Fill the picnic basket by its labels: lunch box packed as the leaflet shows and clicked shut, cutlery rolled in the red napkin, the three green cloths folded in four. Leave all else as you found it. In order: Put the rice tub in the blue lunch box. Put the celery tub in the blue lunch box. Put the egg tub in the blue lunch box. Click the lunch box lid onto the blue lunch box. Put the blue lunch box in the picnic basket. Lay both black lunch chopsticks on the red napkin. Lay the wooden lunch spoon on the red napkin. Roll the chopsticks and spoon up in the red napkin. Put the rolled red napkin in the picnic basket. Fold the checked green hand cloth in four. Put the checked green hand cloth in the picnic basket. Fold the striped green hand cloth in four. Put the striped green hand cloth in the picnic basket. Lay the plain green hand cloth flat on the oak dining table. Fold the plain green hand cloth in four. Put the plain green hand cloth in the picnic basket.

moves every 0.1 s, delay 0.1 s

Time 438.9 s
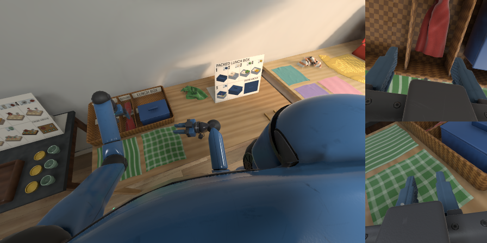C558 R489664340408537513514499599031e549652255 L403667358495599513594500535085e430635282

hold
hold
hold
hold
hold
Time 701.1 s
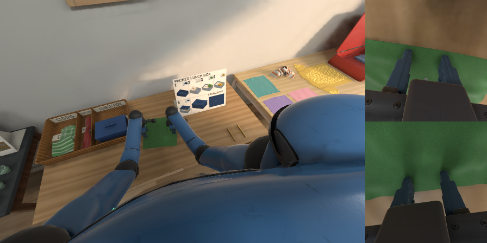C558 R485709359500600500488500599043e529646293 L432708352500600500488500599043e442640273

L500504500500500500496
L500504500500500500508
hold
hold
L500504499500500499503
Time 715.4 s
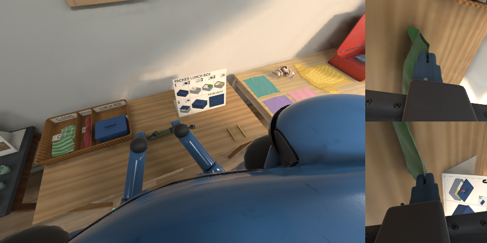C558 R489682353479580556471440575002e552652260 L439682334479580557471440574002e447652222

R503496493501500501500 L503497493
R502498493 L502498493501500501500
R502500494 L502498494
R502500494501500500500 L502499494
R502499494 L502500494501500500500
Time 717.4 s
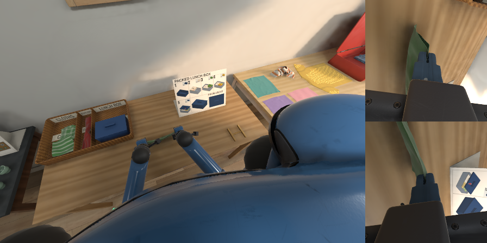C558 R493683342478579557472439574002e561651252 L443683323478578558472438573002e445651210

R503500492 L504501491
R504500491 L503501492
R503500492 L502500492
R502500496 L502500495
hold
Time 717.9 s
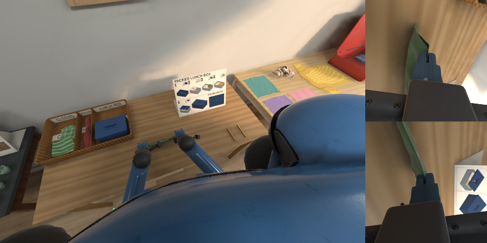C558 R494683338478579557472439574002e564650250 L444683318478579558472438573002e444650207

R500500500 L500500500
hold
hold
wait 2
R500500499 L500500499
R501503496 L501503496
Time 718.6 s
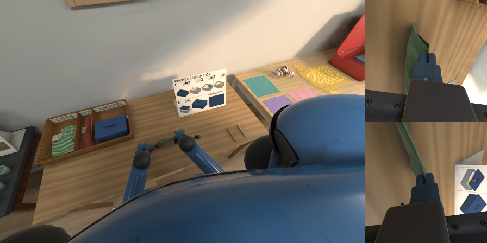C558 R494683337478579557472439574002e565650250 L445683318478579558472438573002e444650206

R503506493 L503506493
R504507491 L504507491
R503507490 L504507491
R503508491 L503508491
R503509491 L503509491
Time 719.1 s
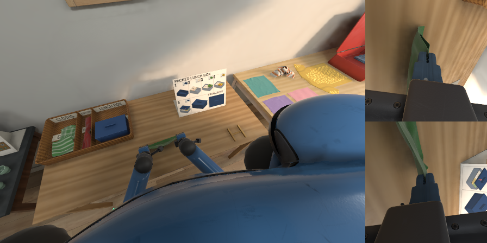C558 R496687333478579557472439574002e569648247 L446687313478579558472438573002e442649202

R504510491501500501500 L504509491501500500500
R504510491502500501500 L504510491
R504510490502500501500 L503511490502500501500
R503510490502500501500 L504511490503500501500
R503511490502500501500 L503511491502500501500
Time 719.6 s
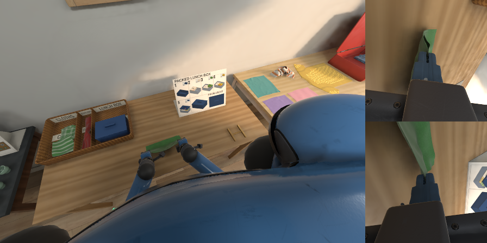C558 R498693327477577560473436572002e576646245 L449693308477577560472436571002e438647196

R503511491502500501500 L503511491502500501500
R503510492502500501500 L503510491502500501500
R503510492502500501500 L503509493502500500500
R503510493502500501500 L503510493502500500500
R503510493502500500500 L503510493502500501500
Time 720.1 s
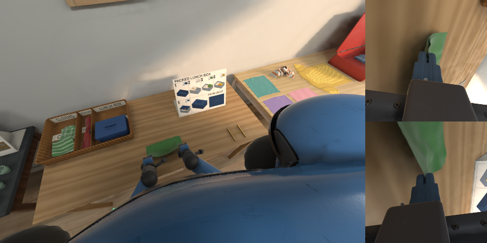C558 R500698323476574562474433570002e581644244 L450698304476574563473433569002e434645194

R503510493502500500500 L502509493502500501500
R502508494502500501500 L502508494502501501500
R501505496 L501505497
L501502499501500500500
hold
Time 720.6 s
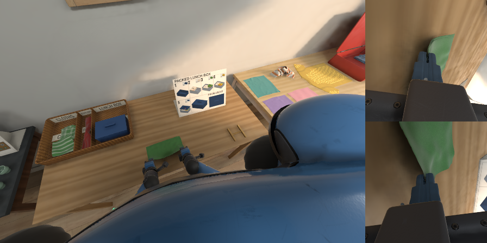C558 R501702320475572565475431568002e584643246 L451702301476572565475431567002e431644193

R500500500501500500500
hold
hold
R501499500500500500510 L500499500500500500510
R500499500500500500508 L500500500500500500508
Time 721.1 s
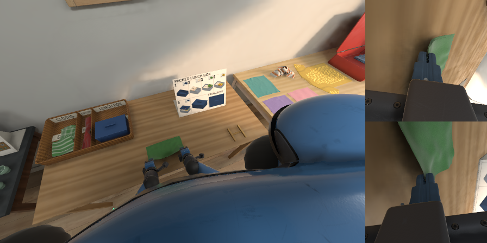C558 R501702320475572565474430567002e585643246 L451702301476572565474430567002e430644193

R500500501
hold
R500500500 L500499500
hold
R500500499500500500511 L500500499500500500511
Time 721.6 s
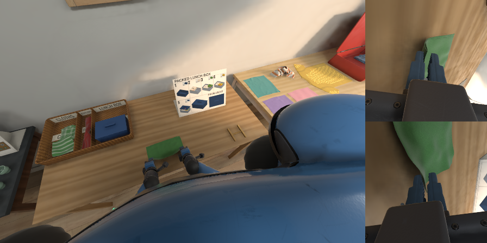C558 R501702320475572565474430567010e585643246 L451702301476572565474430567010e430644193

R501500499 L500500498
R501499497 L501500497
R502499494499500499500 L502499494498500500500
R504499491497500499500 L503498491497500499500
R504498489497500499500 L504498489497500499500
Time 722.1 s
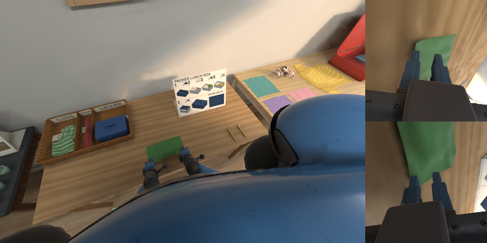C558 R502702318476573564474432568021e586642247 L452702299476573564474432568021e429644192

R504498488497500499500 L505498488497500499500
R505497488497500499500 L505497488497500499500
R504494489497500499500 L504495489497500499500
R502490492495500498503 L503491492495500498503
R502487495492500497505 L502487495493500497505
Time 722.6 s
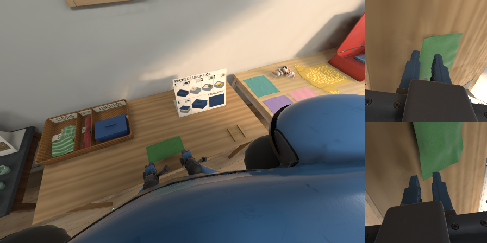C558 R504700312478577560473436572021e590641248 L454700293478577560473436572021e425642191

R501484496491500497500 L502484497492500497500
R500482497492500497507 L501482498491500497500
R500481499492500497500 L501481499491500497500
R501483499492500497500 L501483499492500497500
R501490499495500498500 L500490499495500498500
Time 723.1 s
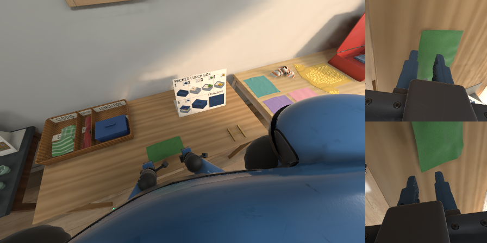C558 R505690310482587546469450581028e586642245 L455691291483587547470450581026e430644192

R500497500 L500497499498500499503
L500499500
hold
L500500500
hold
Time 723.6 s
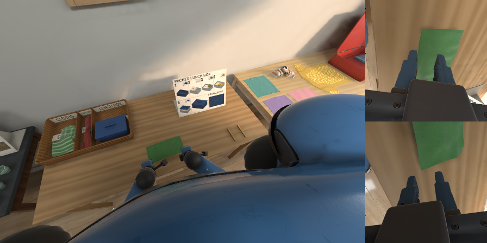C558 R505689310483588544469453583028e583643245 L455689291484588544469453583029e432644192

hold
R502499502 L502500505498506501500
R505498505499500499503 L505499510496513502506
R509497510498500499500 L506498512495515503500
R512497514497500499506 L507499512495515503509
R516496517496500499500 L506499511495515502500
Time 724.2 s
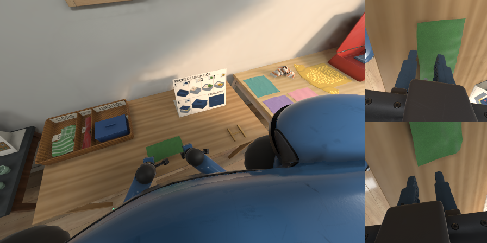C558 R507688313484589542468455584029e581643242 L457688295489590541486458590029e436646196

R519494521496500498504 L506499511495516502513
R521493523496500498500 L506499511495516502500
R522493524495500498503 L506499511495515502503
R524493526495500498500 L506499511495515502500
R523494526495500498503 L506499511495516502503
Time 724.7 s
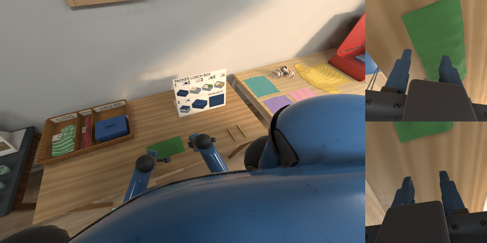C558 R519685326487593534467464587041e565646236 L461688302496594534516467593045e441650205

R522494524495501497500 L506499511495516502500
R520494521496501497500 L506499511495515502504
R517495518496500498500 L506500510495515502500
R514496515497500499503 L505501510495515502500
R510497510498500499500 L506502510495515502500
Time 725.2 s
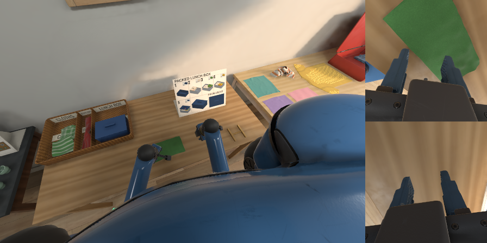C558 R530682338490596525466473590047e552651248 L464688307502597525545477586052e445652216

R506498506 L506504509495515503504
L506506509495515503500
L506506509495514502503
L506506509496514502500
L506507509496515502500
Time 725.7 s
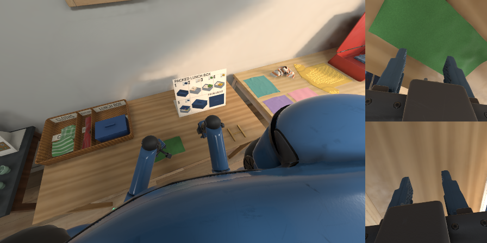C558 R532681340490597524466474590047e551652252 L467691313503599515570488570059e448653229

L506508509495515502500
L506507509495514502504
L506507509495514502500
L505507508495515502503
L505507509496515502500
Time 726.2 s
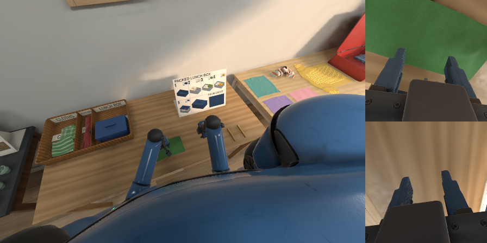C558 R532681340491597524466474590047e551652252 L470695318502600505586496550066e450652237

L505506508496513502500
L503503505497508501500
hold
hold
hold
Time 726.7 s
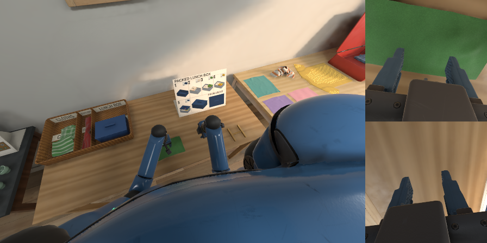C558 R532681340491597524466474590047e551652252 L472698321500600500593500536066e452651244

hold
L501505500
L501511500
L501512499
L501512499
L501512500
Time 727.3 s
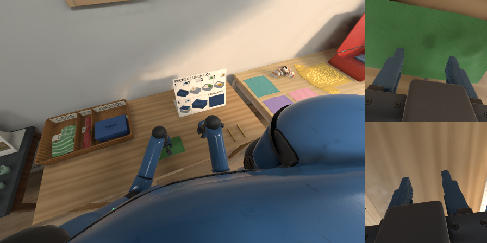C558 R532681340491597524466474590047e551652252 L472702320500600500593500536066e452651243

L500511500
L500508500
L500506500
L500505500
L500505500
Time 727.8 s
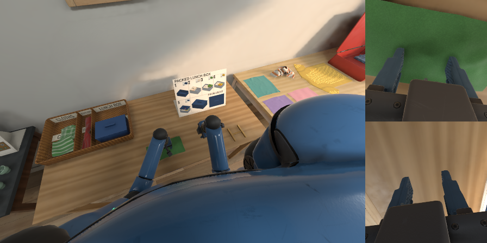C558 R532681340491597524466474590047e551652252 L472707321500600500593500536066e452651243

L500506500
L500505500
L500504499
hold
hold
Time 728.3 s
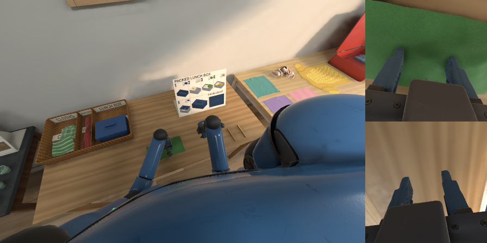C558 R532681340491596525466474590047e551652252 L472708321500600500593500536066e452651244

L500504500500500500492
hold
hold
hold
hold
hold
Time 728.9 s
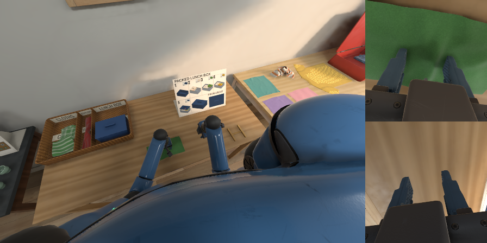C558 R532681340491596525466474590047e551652252 L472708321500600500593500536059e452651244

L500504499500500500496
hold
hold
hold
L500504499500500500493
hold
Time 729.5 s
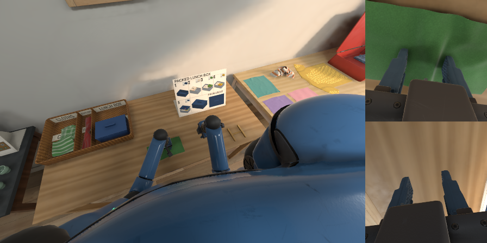C558 R532681340491596525466474590047e551652252 L473708321500600501593500536050e452651243

hold
hold
L499504499499500500496
hold
hold
hold
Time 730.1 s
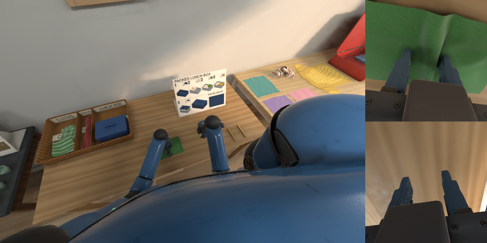C558 R532681340490596525466474590047e551652252 L473708321500600500593500536045e452651244

L499504499500500500493
hold
hold
hold
L500504499500500500495
hold
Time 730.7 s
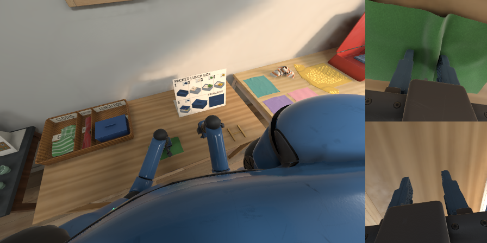C558 R532681340490596525466474590047e551652252 L472708321500600501593500536039e452651243

hold
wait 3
L500504499499500500493
hold
hold
L499504499500500500500
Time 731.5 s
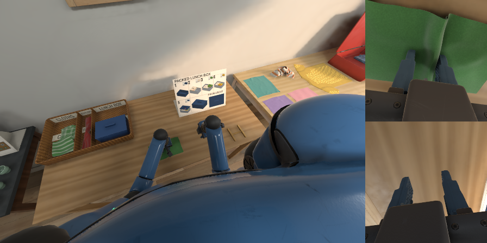C558 R532681340491596525466474590047e551652252 L473708321500600500593500536028e452651244

L499504499500500500493
hold
hold
hold
L499504499500500500493
hold
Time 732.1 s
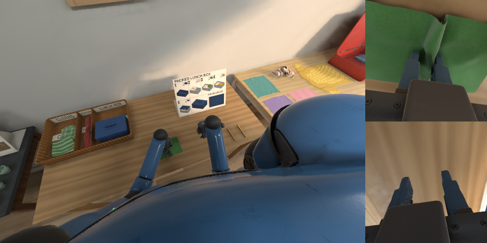C558 R532681340490596525466474590047e551652252 L473708321500600501593500536017e452651243

hold
hold
L500504499499500500493
hold
hold
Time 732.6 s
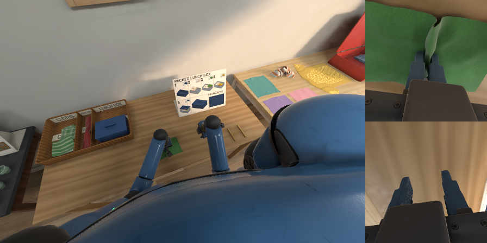C558 R532681340491596525466474590047e551652252 L473708321500600500593500536010e452651244

hold
L500504499500500500497
hold
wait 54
L499497499
L499491499
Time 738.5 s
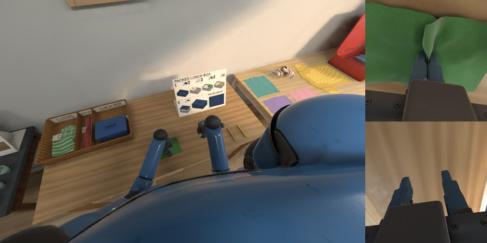C558 R532681340491596525466474590047e551652252 L473708321500600500593500536006e452651243

L500486500500500500495
L501483500
L500483500
L500483501
L500482501501500500500
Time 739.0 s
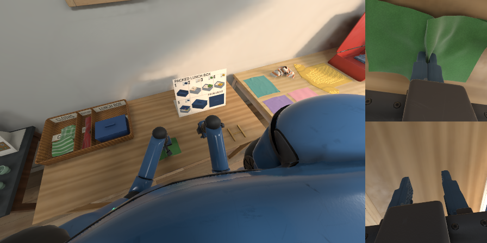C558 R532681340491596524466474590047e551652252 L472701320500600500593500536003e452651243

L499481500502500500500
L499481500502500500500
L499480501502500501500
L499480501502500501500
L499481501502501500500
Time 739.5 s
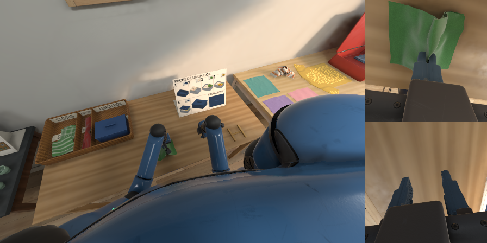C558 R532681340491596524466474590047e551652252 L472689321499600504593499536003e452651244

L498483502504504501500
L497484503505507502500
L497485503505508502500
L497486504506508502500
L497487505506508502500
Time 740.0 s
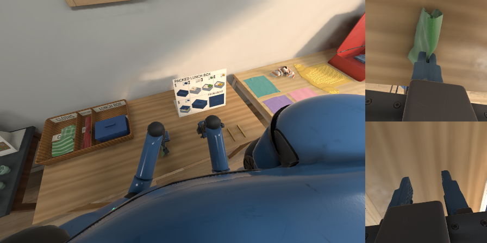C558 R532681340491597524466474590047e551652252 L471681322498599511596499527003e452651243

L497486505506508502500
L497486504506508502500
L497487503506508502500
L499492502504505501500
hold
